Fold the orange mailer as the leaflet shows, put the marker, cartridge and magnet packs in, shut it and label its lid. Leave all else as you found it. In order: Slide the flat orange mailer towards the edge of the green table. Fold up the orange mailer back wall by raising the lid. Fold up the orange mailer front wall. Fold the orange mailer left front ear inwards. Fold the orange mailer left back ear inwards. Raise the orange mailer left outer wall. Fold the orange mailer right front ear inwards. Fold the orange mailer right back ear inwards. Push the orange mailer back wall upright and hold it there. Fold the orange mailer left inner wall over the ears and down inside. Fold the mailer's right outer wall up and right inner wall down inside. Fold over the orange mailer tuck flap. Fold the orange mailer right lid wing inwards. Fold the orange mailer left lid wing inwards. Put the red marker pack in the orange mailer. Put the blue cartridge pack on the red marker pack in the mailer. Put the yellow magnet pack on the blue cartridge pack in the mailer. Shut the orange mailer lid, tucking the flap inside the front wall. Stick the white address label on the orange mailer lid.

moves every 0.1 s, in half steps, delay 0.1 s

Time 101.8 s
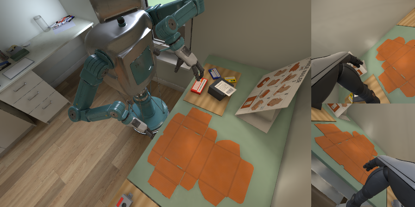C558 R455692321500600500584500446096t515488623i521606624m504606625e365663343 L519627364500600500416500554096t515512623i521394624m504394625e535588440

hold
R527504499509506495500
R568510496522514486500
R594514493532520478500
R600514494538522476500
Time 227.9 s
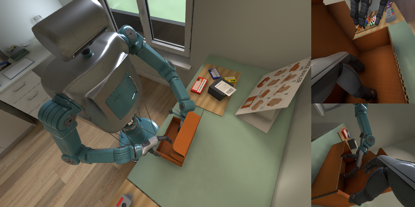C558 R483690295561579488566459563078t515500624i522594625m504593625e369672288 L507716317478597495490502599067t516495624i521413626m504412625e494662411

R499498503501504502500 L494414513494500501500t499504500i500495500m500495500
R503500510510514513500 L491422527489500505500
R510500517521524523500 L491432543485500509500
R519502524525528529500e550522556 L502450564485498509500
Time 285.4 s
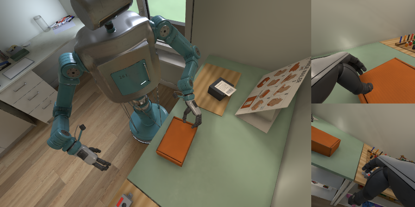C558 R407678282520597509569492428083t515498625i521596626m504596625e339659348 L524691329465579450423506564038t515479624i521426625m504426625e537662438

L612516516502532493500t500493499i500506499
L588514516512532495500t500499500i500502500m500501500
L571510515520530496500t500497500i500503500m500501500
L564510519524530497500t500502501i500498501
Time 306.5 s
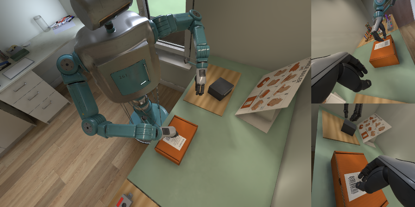C558 R490692314499599510599500513011t515534625i521559626m504560626e399653318 L538677374490598481496519598019t515470624i521436625m504436625e541628479

R478526514
R489526509
R497524503
R500520500
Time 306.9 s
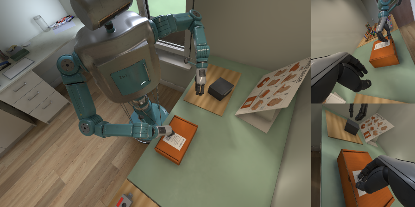C558 R486696317499599510599500513011t515534625i521559626m504560626e394656319 L538677374490598481496519598019t515470624i521436625m504436625e541628479

R500516500
R500510500
hold
hold
R499498498t500497500i500503500m500503501 Lt500503500i500497500m500497500
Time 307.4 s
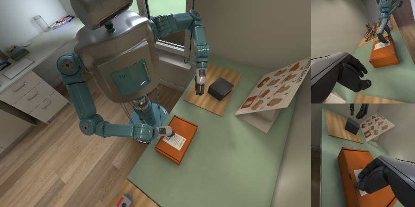C558 R487698317499599510599499514010t515534625i521559626m504559625e394656320 L538677374490598481496519598019t515470624i521436625m504436625e541628479

R499490498t500492500i500508500m500510501 Lt500509500i500491500m500491500
R500484500t500487500i500513500m500512500 Lt500514500i500486500m500486500
R498478501t500483500i500517500m500517500 Lt500517500i500483500m500485500
R489456499t500482500i500518500m500518500 Lt500518500i500482500m500483500
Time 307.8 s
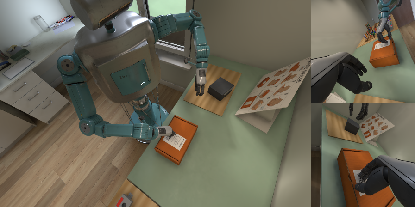C558 R486697317499599510599500514024t515527625i521566626m504567626e394656320 L538677374490598481496519598034t515478624i521428625m504428625e541628479

R476434497t500481500i500518500m500517500 Lt500519500i500482500m500482500
R451430495t500481500i500518500m500518500 Lt500518500i500482500m500481500
R424440495t500482500i500518500m500518500 Lt500517499i500484499m501482500
R408448495t500483498i500513499m500518499 Lt500512499i500490499
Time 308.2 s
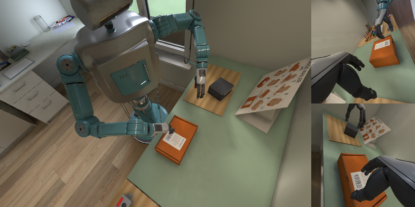C558 R481685316499599510599500513069t515505625i521589626m504588626e389653316 L538677374490598481496519598080t515500625i521405626m504406626e541628479

R404454493i500508499 Li500495499
R404456493i500505498
R410458494i500505498m500502500
R441474496
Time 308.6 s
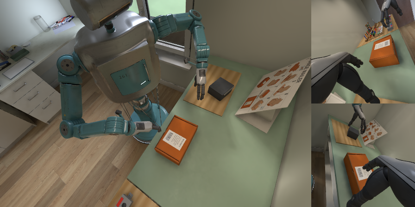C558 R461674315499600510599499513096t515489623i521602626m504606625e371649314 L538677374490598481496519598096t515512623i521395624m504394626e541628479

R477492498
hold
hold
hold
